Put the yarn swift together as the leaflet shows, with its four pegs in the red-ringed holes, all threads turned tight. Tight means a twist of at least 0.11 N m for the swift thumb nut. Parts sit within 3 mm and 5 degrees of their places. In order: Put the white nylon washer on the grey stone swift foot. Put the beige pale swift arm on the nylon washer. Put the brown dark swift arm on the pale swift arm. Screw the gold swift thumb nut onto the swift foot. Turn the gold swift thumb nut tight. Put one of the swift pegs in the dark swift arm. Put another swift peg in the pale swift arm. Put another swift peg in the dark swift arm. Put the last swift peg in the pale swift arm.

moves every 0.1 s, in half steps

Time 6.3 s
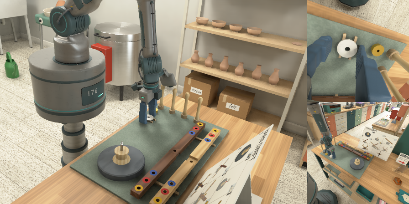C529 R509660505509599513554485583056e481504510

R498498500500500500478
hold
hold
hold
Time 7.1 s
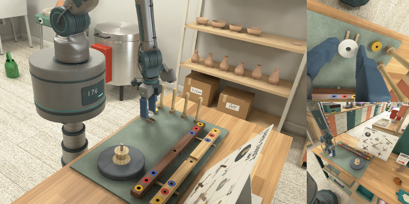C529 R508654503509599513552485584043e476499511

R469444431500472500500
R464454415500466502500
R461466409500464502500
R459472407500460502500
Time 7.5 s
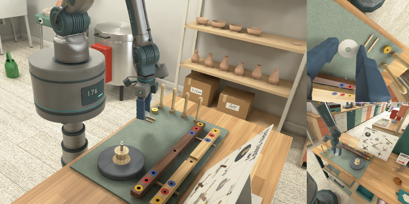C529 R501643484506599515528484595043e465494504

R459474407498458502500
R459474405498458502500
R459476405498456502500
R459478405500456502500
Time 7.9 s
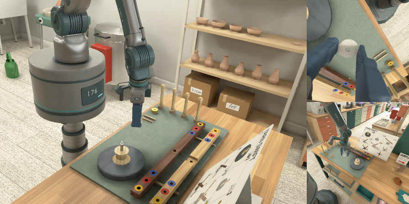C529 R492638463501599516497484599043e458495496

R461478407498458502500
R461478405498460500500
R463480405498462500500
R463484407498466502500
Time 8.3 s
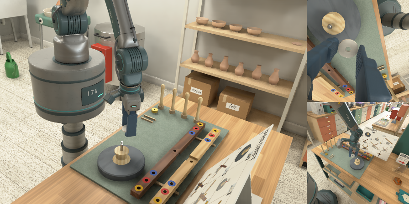C529 R486634445497599515472484595043e453498488

R470492419498472502500
R479502440498482502500
R487506467498490502500
R495504488
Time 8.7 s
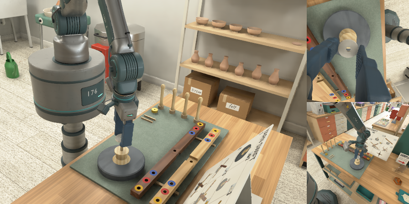C529 R480635431494599514458484589043e452503482

hold
R500498504
hold
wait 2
R500496504
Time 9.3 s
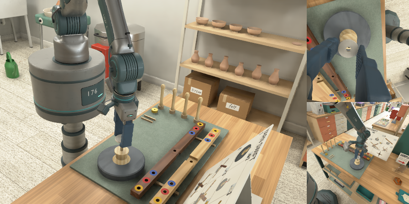C529 R480635431493599514458485589043e452503481

R500496506
hold
hold
hold
R500500502
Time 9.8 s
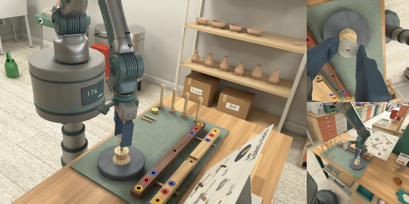C529 R481635431493599514458485589043e452503482

R500504502500500498500
R500508502
R498508502
R500508502498500500500
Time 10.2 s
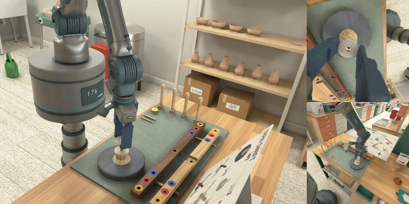C529 R480637431494599514458485589043e452504481

R500510504
R500510504
R500508504
R500508502
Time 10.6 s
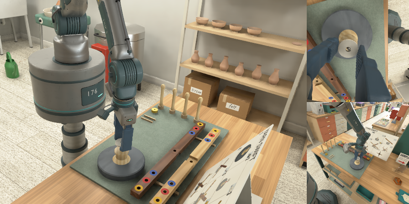C529 R481640431494599513458485589043e452505480

R500508502
R500506502
R500508502
R500512502
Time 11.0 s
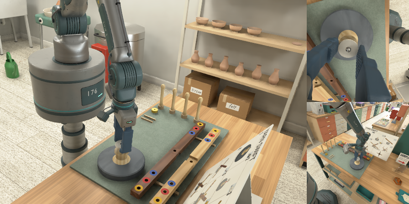C529 R480642431494599513458485589043e453506479

R500510502
R500508502
R500510502
R500510502
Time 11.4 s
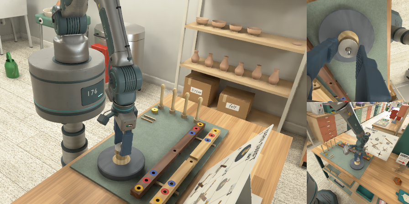C529 R480644431494599513458485589043e454508478

R500508502
R500506502
hold
hold
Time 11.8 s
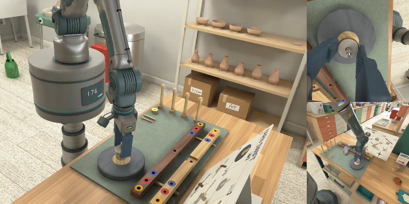C529 R480646431494599513458485589043e454509477

hold
R500498502500498500510
R500498502500498500508
hold
hold
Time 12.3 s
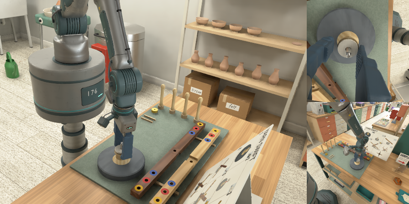C529 R480646431494599514457485589052e454509477

R500490502
R500470504
R504456506
R519460510498498500500
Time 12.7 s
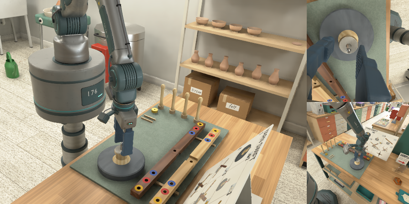C529 R481641431494599513457485589052e453506479

R543474511498492498500
R573492512496484498500
R595504515494478498500
R603512518494476498500
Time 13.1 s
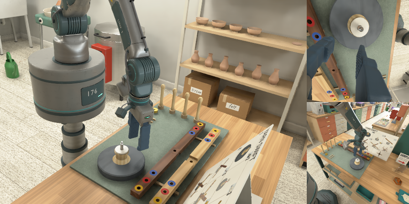C529 R495639434494599510448488584052e460507483

R601514516494474496500
R599516516492472493500
R599516516492472493500
R601516516494472494500
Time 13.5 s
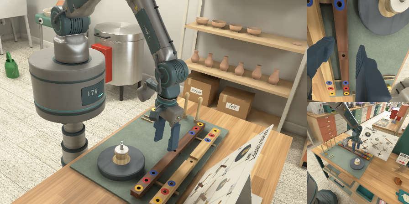C529 R517643437495600504432494573052e472513486

R599518514494472494500
R599518514495474492500
R593514513495478492500
R573510512496484494500
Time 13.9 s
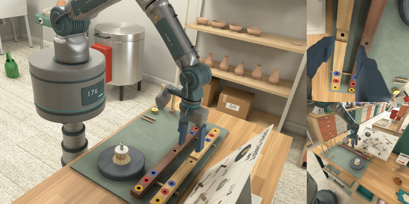C529 R538647440499600501419499559052e482522489

R550506508498490496500
R524502504
hold
R498498502
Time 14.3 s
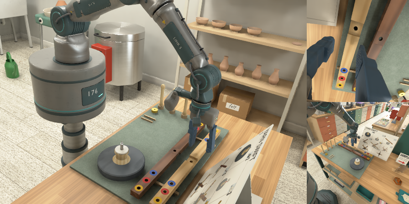C529 R545648441500600500416500555052e485526490

hold
hold
hold
R498498500
hold
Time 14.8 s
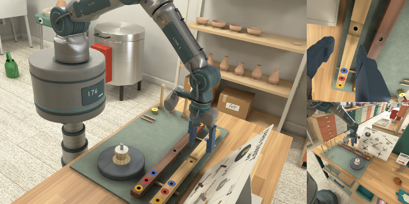C529 R545648440501600500416501555052e485526490

hold
R498498502
hold
R498498502500498500494
R498510502
R496528502
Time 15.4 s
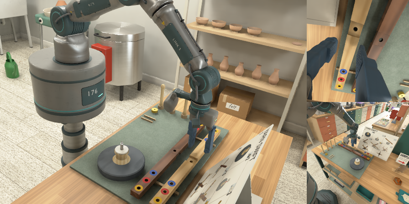C529 R544650440501600500416500554046e485527490

R496540502
R498544502
R500538502
R502526500
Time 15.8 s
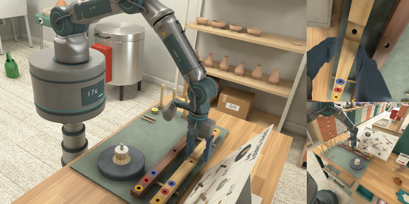C529 R544659440501600500416500554046e487533488

R502512500
hold
R500498502
hold
R498498502498500500474
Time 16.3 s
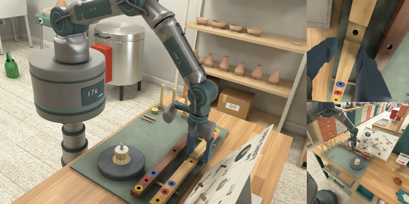C529 R545661440501600500416501554046e488534488

hold
hold
hold
R500496500
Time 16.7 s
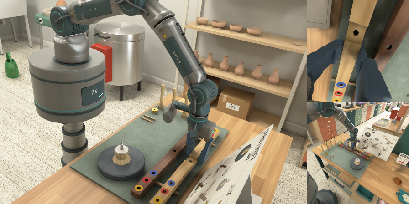C529 R545661440501600499416501554031e488534488

R496478500
R488456501
R462436499500502500500
R430432499
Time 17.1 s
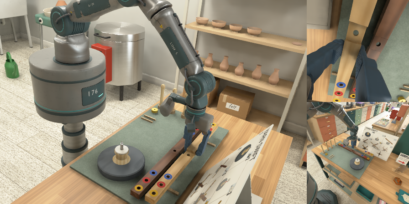C529 R540652440501600499416501555031e484527489

R408438495
R400448496
R396458494
R394464494
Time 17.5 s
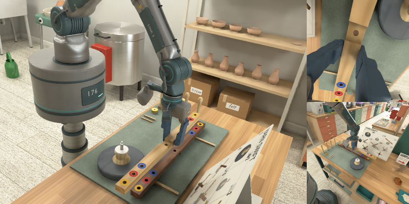C529 R519642438501600500416501555031e472512489

R392466496
R390466496
R392468496
R394474496
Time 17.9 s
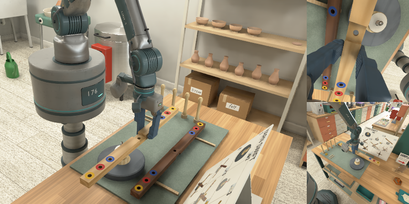C529 R496635436501600500416501555031e459501489

R412484497
R436498499
R466504499
R488500501
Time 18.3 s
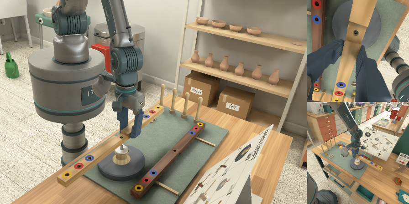C529 R484635435501600500416501555031e452497488

hold
hold
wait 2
R500498502
R500502506
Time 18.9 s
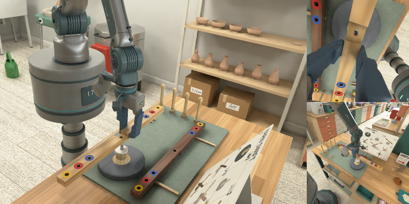C529 R484635435500600500416500555031e451497488

R501504508
R503504508498500500500
R504506506
R502508504
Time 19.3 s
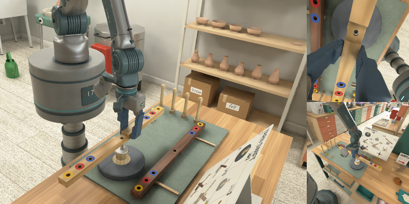C529 R485637436500600499416501555031e452498488

R500508504
R498508502
R498508504
R500506502
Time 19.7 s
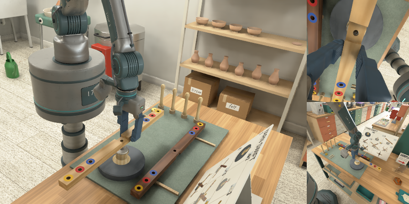C529 R485640436500600500416501555031e453499487

R500506502
R500506502
R500506504
R500506504
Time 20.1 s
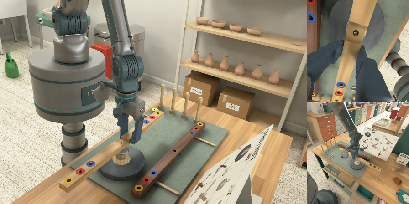C529 R485642436501600499416501555031e454500486

R500508502
R500508502
R500508502
R498506504
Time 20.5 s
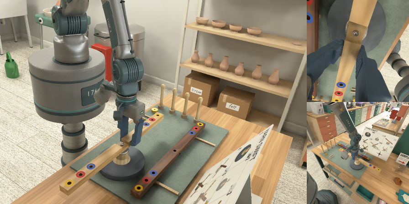C529 R485644436500600499416501555031e455502485

R498506502
R500502502
hold
hold
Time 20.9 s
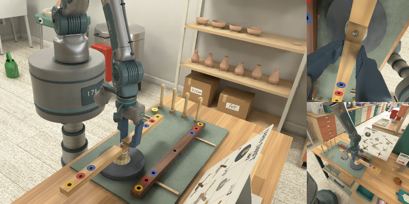C529 R485646436500600499416501555031e455503484

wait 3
R500496504
hold
hold
R500496504498500500515
R500498504
R500498502500500500500
hold
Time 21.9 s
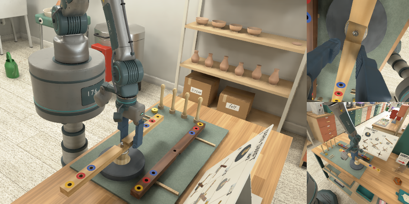C529 R485646437501600499416501555046e455503484

hold
R498484504
R496464506
R505450508
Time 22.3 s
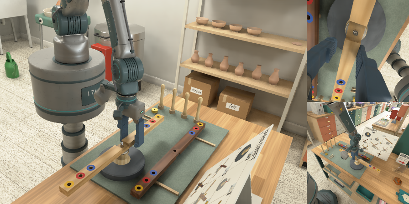C529 R485643437501600499416501555046e454501486

R521450512
R549466518
R574486524
R592504527
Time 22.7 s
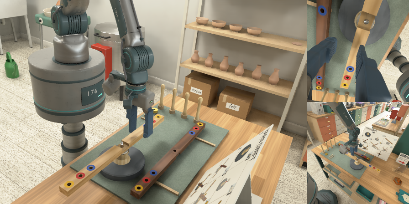C529 R494636440500600499417501555046e457498491

R594514529
R594520529500500500500
R592524529
R590528529
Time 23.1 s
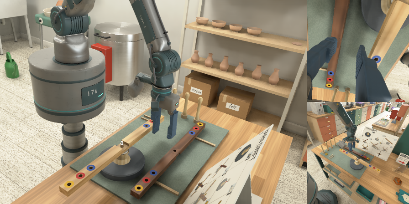C529 R514640446499600499417500555046e469505493

R586530527
R569530521
R547528516
R523520508
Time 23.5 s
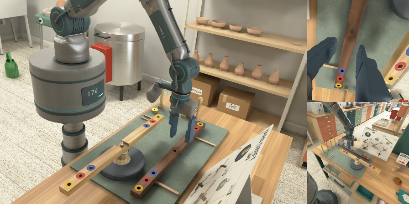C529 R530647450499600499417500555046e479513494

R508508505
hold
hold
hold
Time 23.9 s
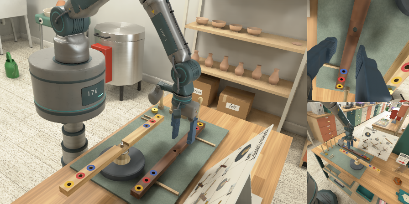C529 R531649451500600499417500555046e480514494

hold
hold
R498498500
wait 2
R498500502
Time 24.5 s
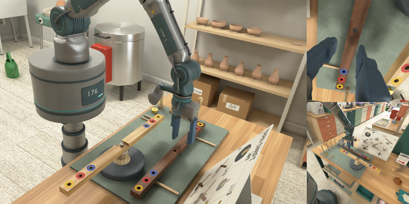C529 R531649450500600499417500555046e480515494

R498514502
R498530502
R498542502
R500542500500500498500
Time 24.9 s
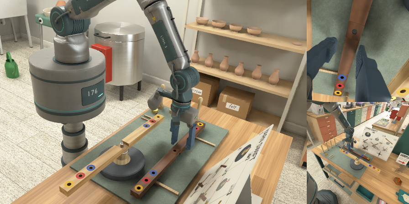C529 R531654450500600499417500555046e481518492

R500534500
R502522500
R500510500
hold
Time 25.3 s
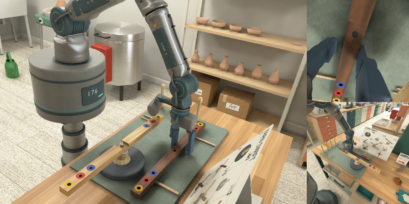C529 R531660450501600500417501555046e483522491

hold
hold
R500498502500500500474
hold
hold
